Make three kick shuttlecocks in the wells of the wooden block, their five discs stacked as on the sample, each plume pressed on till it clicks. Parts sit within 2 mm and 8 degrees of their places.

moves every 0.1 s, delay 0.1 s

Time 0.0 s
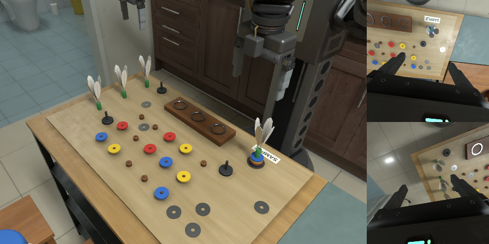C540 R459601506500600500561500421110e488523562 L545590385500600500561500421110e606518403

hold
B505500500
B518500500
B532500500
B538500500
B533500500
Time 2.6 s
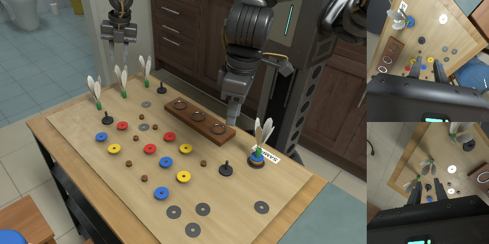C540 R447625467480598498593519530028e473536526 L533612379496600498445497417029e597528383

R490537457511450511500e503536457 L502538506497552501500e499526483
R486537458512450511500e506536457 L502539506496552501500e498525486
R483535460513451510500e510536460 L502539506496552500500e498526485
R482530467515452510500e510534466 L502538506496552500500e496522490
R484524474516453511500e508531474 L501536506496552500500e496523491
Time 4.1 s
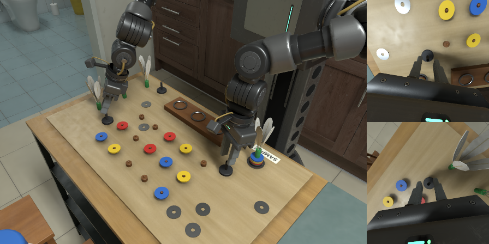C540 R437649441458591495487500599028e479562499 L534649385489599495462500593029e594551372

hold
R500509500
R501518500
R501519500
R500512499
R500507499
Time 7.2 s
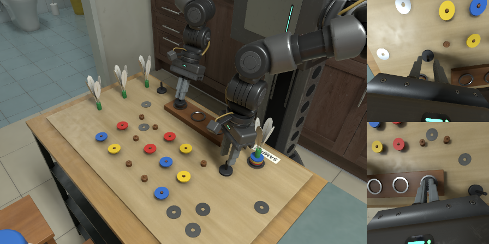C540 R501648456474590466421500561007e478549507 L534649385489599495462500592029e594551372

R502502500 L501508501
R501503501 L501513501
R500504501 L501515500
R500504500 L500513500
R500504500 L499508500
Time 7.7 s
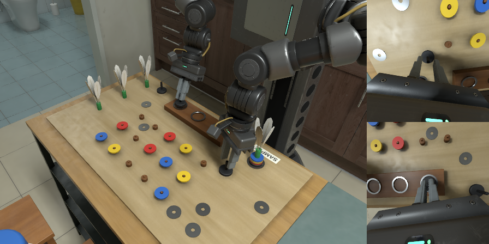C540 R501650457474590466421500561007e478550506 L535654385489599495462500592029e593555372

R501503500 L500505501
R501502500500500500521 L501504501500500500478
R500501500
hold
hold
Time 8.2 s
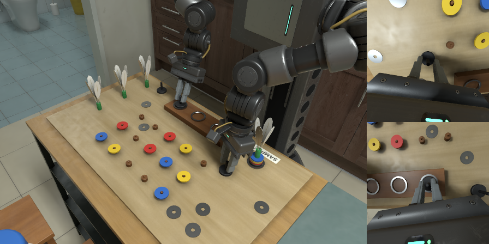C540 R501651456474590466421500561024e477551505 L535657385489599495462500592022e592556371

hold
hold
R500498500 L500498500
R500490497 L500489501
R498484491500499500500 L499479505
R495488472500495500500 L498475525
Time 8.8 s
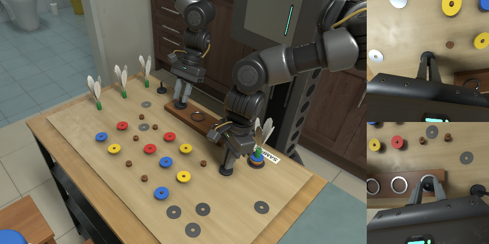C540 R501650456474590466421500561028e478550506 L534655385489599495462500592007e593555372

R490498452500490500522 L498479546e484482514
R487505440500483500500e501516490 L496487560e473484520
R486509438500478500500e502518488 L495495564e466489524
R488508444500476500500 L497500559e465494525
R491507453499476500500 L498501550
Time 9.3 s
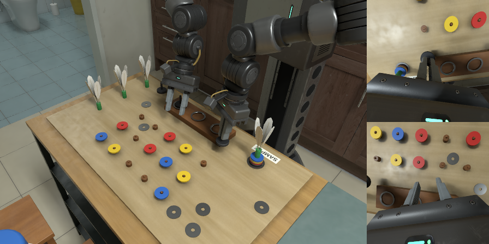C540 R496648432482591462409500542048e479554502 L533647408488599495462500592007e583547379

R494506466499480500500 L499504535
R496506479499486500500 L499506521
R498504489499492500500 L500505509
hold
hold
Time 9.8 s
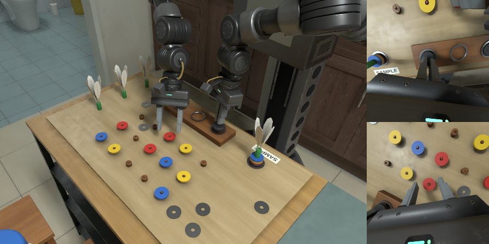C540 R493652416494591458401500513050e480560498 L532649425489599495462500592007e572547387

hold
R500503500
R501507500 L499501501
R501511500 L499503501
R500512500 L500504501
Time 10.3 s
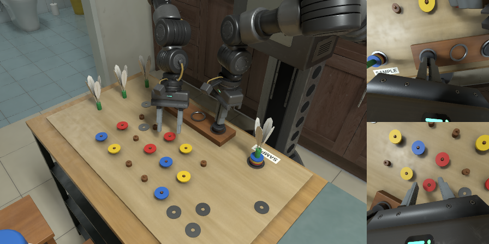C540 R493653416494590458401500513050e480561498 L532649425489599495462500592007e572548387

R500511500 L501504500
R500508500 L501504500
R500506500 L500503500
R500504501500500500482 L500502500500500500521
L500501500
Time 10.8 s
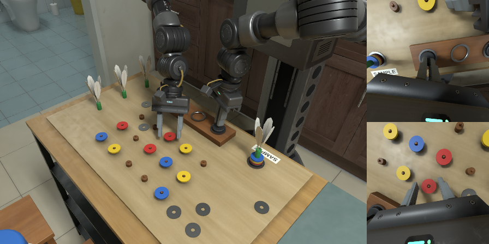C540 R493658416494590458401500513050e480565497 L532651425489599495462500592007e572549387

hold
hold
hold
hold
hold
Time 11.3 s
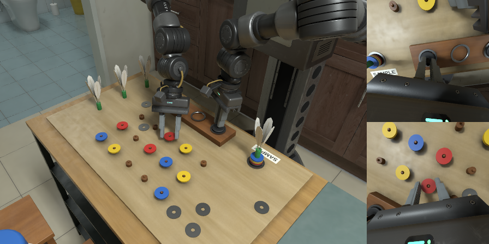C540 R493658417494590458401500513037e480565497 L532651425489599495462500592019e571549387

hold
R500498500 L500498500
R500492500 L500489500
R503483500 L500478496
R515475502 L500470479500500501500
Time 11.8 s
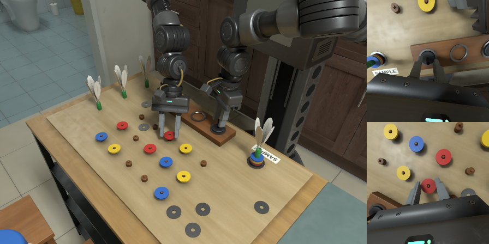C540 R493655417494590458401500513037e480563498 L532647424489599495462500592028e573546387

R529472504 L500469460499500501522
R544477506e514477492 L503477444499500502500e542487478
R552485507 L506486436499500503500e545495476
R554489508 L510494433499500503500e545504475
R551491508 L514500434499500503500e545509476
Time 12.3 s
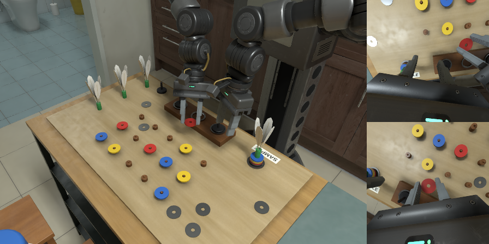C540 R515645420494590457401500513037e487553494 L534636396485599494462500592050e595542376

R544493507 L518508436498500503500e543513478
R536496505 L522513438498500503500e542522478
R525500504 L526519441498500503500e544531478
R515503502 L528523444498500503500e543530482
R506504501 L526527454498500503500e535529487
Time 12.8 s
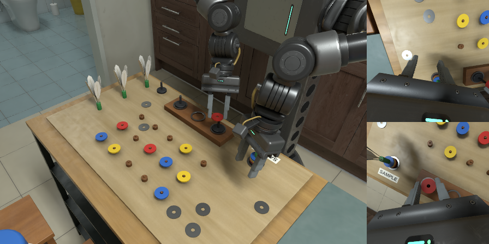C540 R531643422494590458401500513037e495550488 L545643367480598492462500592050e613551366

L520527466499500503500e528529490
R500500501 L512524481499500502500
L506519492499500502500
L501510498
hold
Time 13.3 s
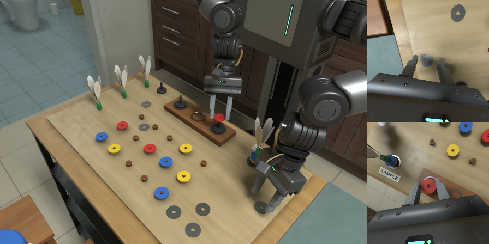C540 R532644423494590458401500513037e496551487 L552655354476597491462499593050e625564362

hold
hold
hold
R500502500 L500502500
R500503501 L499504500
R500506501 L499507501
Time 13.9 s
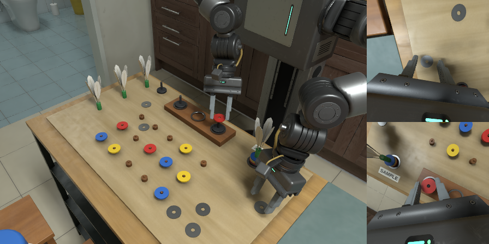C540 R532644423494590458401500513037e495551487 L552656354476597490462500592050e625564362

R500508500 L500508501
R500514500 L500509500
R500518500 L500508500
R500517501 L500508500
R500511500 L500507500
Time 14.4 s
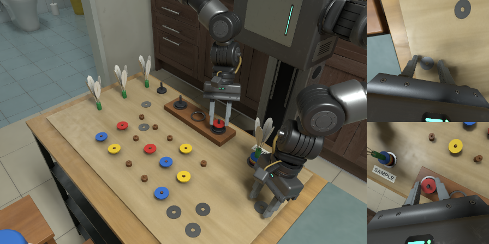C540 R532651423494590458401500513037e495555485 L552660354476597491462500593050e624566361

R501506500 L500506500
R501503500500500500514 L500504501500500500483
hold
hold
hold
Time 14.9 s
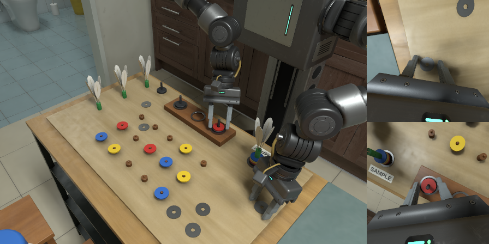C540 R532653423494590458401500513051e495558485 L552662354476597490462500593036e624568361

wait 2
R499498500 L500499500500500500496
R497489499 L499490501
R492481494 L494481505
R475485481500502500500 L480479518
R457495468500504500500 L464483532
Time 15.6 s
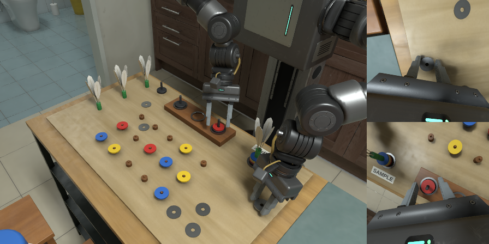C540 R531649421494590458401500513051e495555486 L551658355476597490462500592036e624566361

R442503464500506499500e494509502 L457487542e453487510
R437505468500508499500 L458489548e452486513
R434503476500509500500 L465487554
R435502484499509501500 L472486558
R438503491499509501500 L481487561
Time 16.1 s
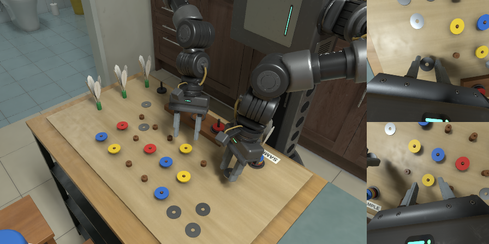C540 R503649406490591459403501524051e492560487 L532651377476597490462500593036e602559367

R445504496500509501500 L488488563
R461505499500508500500 L496488564e465484522
R477504500499506500500 L504489562e466482525
R490502501 L509491555
R497501501500501501500 L511494545
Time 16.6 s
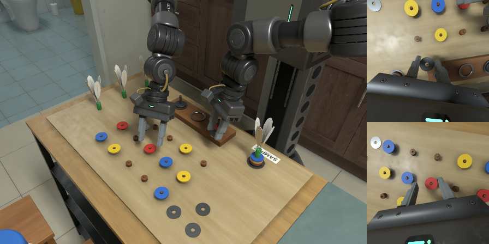C540 R479651403485591461407501538051e489565488 L527644409476596490462500593036e583552378

L509499531
R500500499 L506504517
L503504507
L501502503
hold
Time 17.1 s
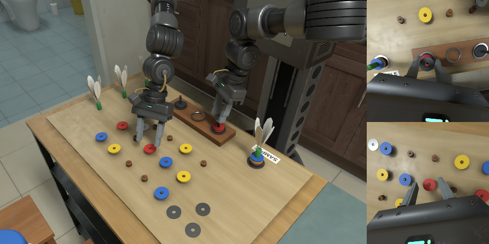C540 R478652403484591461408500538051e489566488 L531644424476597490462500593036e575550384

hold
hold
R501502500 L499502499
R501504499 L498503499
R501507499 L498505499
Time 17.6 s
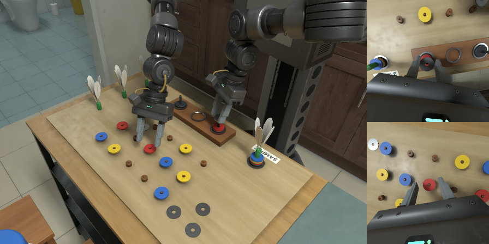C540 R478652403484591461408500538051e489566488 L530645424476597490462500593036e574550384

R500508500 L499508500
R500508500 L500512500
R500508500 L500515500
R500508500 L500514500
R500508500 L500510500
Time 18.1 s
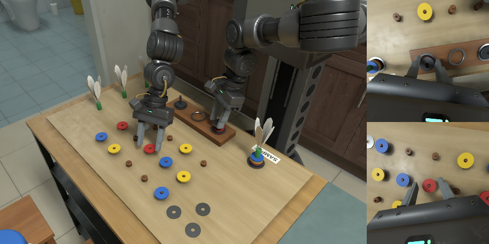C540 R478656403484591461408500538051e489569487 L530650424476597490462500593036e573555384

R500505500 L500505500
R500503501500500500482 L500503500500499500514
hold
hold
hold
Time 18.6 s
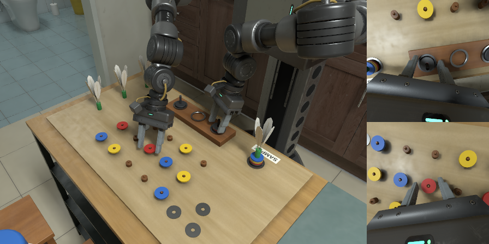C540 R478658403484591461408500538042e489571487 L530653424476597490461500592050e572557383

hold
hold
R500498500 L500498500
R501489502 L499490499
R504480509 L496483494500501500500
R513478528 L486486477499506501500e518491489
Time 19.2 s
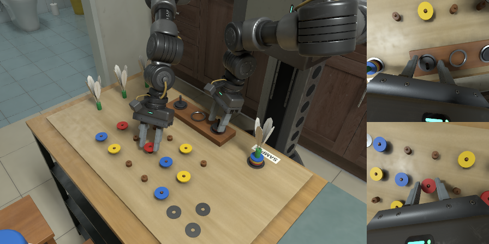C540 R478656403484591461408500538037e489569487 L529650423476597490462500592050e572556383

R521482548 L476494460499512503500e526502481
R525485560 L469501448499518504500e531512475
R527486563e478473538 L467504444499524505500e530517476
R528488563e483475534 L467505444499527506500e526517481
R527488562e488478531 L468505446500527507500e519516485
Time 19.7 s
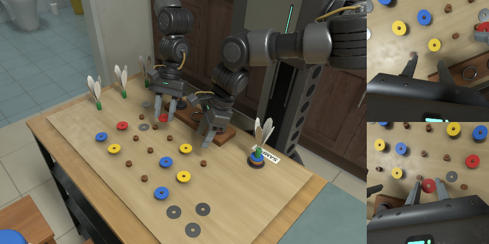C540 R489647430483590460408500538037e477556504 L516649400469595497490500600050e585558375

R525489557e491481526 L471504451500527507500e512514491
R521493549e495485519 L476505459501527507500e505512495
R515499535 L482504471501522506500
R509503521 L489504482501516504500
R504504509 L495503493500509502500
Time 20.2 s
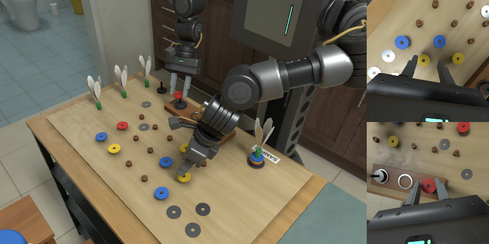C540 R500643454483590460408500538037e473547516 L504651380461591514533500594050e589564371

R502502504
L500500500500500501500
hold
L500500500
R500501500 L499501501
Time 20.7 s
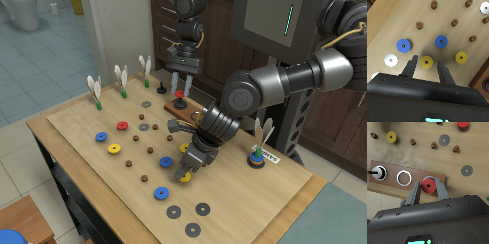C540 R501644455484591461408500538037e473547516 L503651378461590516538500592050e589566371

R500502500 L499503501
R500504501 L499505500
R501507501 L500508500
R501512500 L500509500
R500517500 L500509500
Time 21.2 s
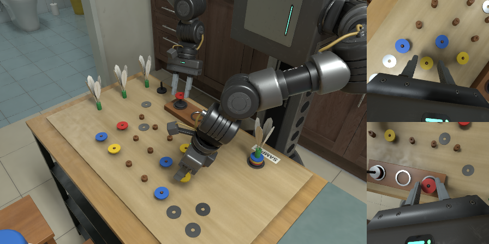C540 R501646456484591461408500538037e472549515 L503654379461590516538500592050e588567371

R499518500 L500508500
R500514500 L500508500
R500508500 L500506500
R500504501 L500504500
R500502501500500500513 L500502500500500500482
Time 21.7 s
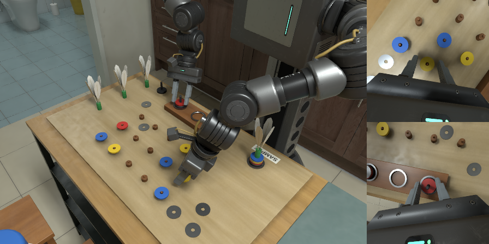C540 R501653455484591461408500538037e471555513 L502658378461590516538500592050e588570371

hold
hold
hold
hold
hold
R499495499 L500494501
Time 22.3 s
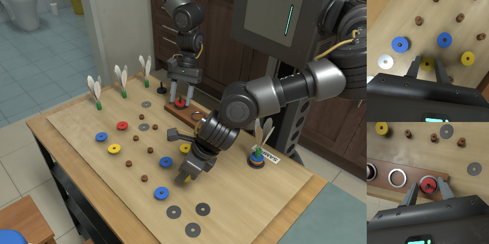C540 R501653456484591461408500538050e471556513 L502658378461590516538500592037e588570371

R497486498 L501483502
R486485490500503500500e501487505 L508475512
R469493477500507500500e500497502 L519473531
R455503467500513500500e500508495 L528478547
R449508464500519500500e504513486 L532484555
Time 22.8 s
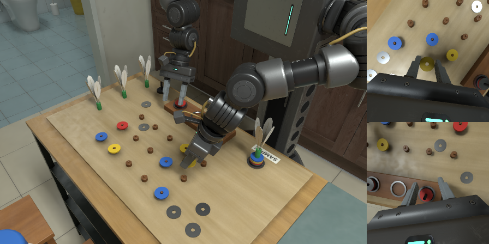C540 R492649449481591462410500545050e471553515 L507648387460590516538501593037e592564370

R451509465500523500500e509514478 L534489558
R457508470499525501500e512515474 L536491560
R468507477499522501500e512513476 L534492556
R479507485500517501500 L530494550
R488506492500511501500 L522498539
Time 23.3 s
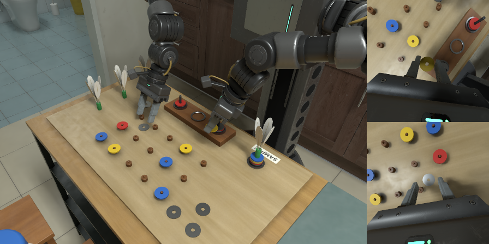C540 R470654433468591473436500577050e476561503 L526643418460590516538501593037e597557369

L514503526
L508504514
R500500500500500500500 L504502506
hold
hold
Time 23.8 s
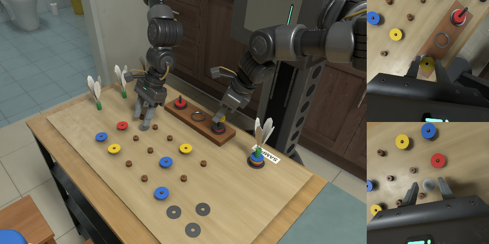C540 R469654432466591474439500579050e477562501 L530644426461590516538500592037e594557370

hold
R500502499 L499502500
R501504499 L500504500
R501507499 L500506500
R500508500 L500507500
R500509500 L500511500
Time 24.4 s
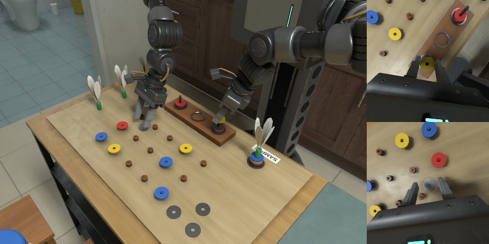C540 R469656432466591474439500579050e477563501 L530645426461590516538500592037e594558370

R500508500 L500513500e497506500
R500508500 L500512500e497506500
R500507500 L500508500
R500506501 L500505500
R500504500500500500483 L500503500500500500513
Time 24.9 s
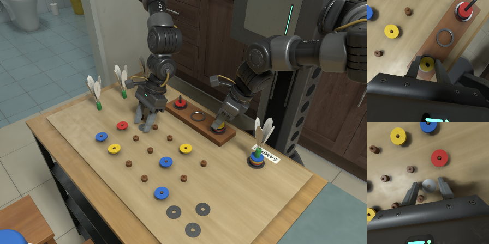C540 R469660432466591474439500579050e477566500 L530651425461590516538500592037e592562370

R500501500
hold
L500500500
R500499501 L500499500
R500489501 L500490500
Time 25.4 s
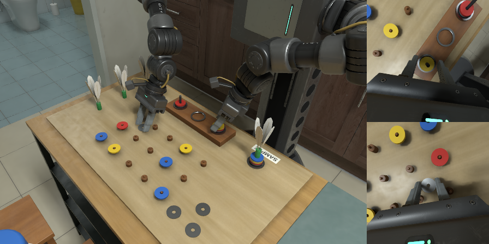C540 R469661432466591474439500579036e477567500 L530651425461590516538500592050e592562370

R504478503 L500480497
R519470514500498500500 L497473484500501500500
R536468527500495500500 L493473468500503500500
R547473535500492500500e498469516 L490486453500504500500
R552479538500489500500e501473512 L488503444500505500500
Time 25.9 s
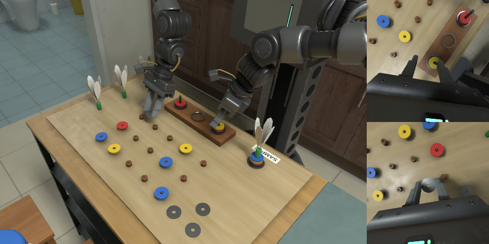C540 R479649439467590472435500576036e476558504 L528641416461590517541500591050e599556369

R548485536501488500500e502478509 L487513439500506500500
R540489530501488499500e503483506 L486514438500506500500
R529496522501490499500 L487513439500506500500
R519501514501493499500 L487513440500506500500
R509503507 L487514440499506500500
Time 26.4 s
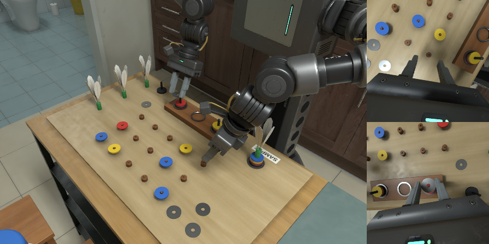C540 R499643455473590466422500562036e477547509 L522647385464590522550499586050e606562365

R503502502500499500500 L486513441499506500500
L488512448499506500500
L490510458499505501500
L493508471499504501500
L496506482499503500500
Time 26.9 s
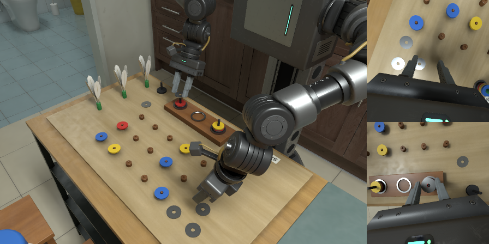C540 R500644456474590466421500561036e477547508 L516653359466590526559500581050e596567367

L498504492
hold
hold
L500499500
hold
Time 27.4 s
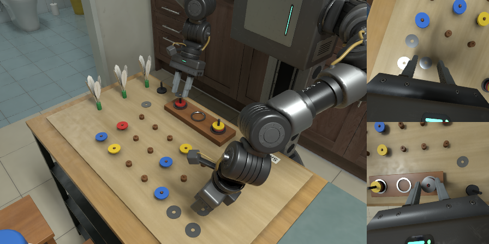C540 R500644456474590466421500561036e477547508 L515654355467591526561500579050e592569369

R500501501 L499501500
R500502501 L499503500
R500504501 L499506500
R501506500 L500508500
R501510500 L500510500
R500514500 L500509500
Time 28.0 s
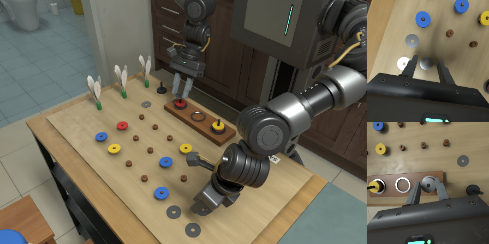C540 R500645456474590466421500561036e477549508 L515657355467591526561500579050e591571369

R500515500 L500508500
R500512501 L500507500
R500507501 L500507501
R500504500 L500505501
R500502500500500500514 L500502500500500500483
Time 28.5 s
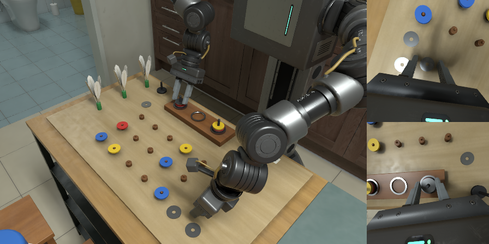C540 R500652456474590466421500561036e476555506 L515661355467591526561500579050e590574369

hold
hold
hold
hold
hold
R499494499 L501495502
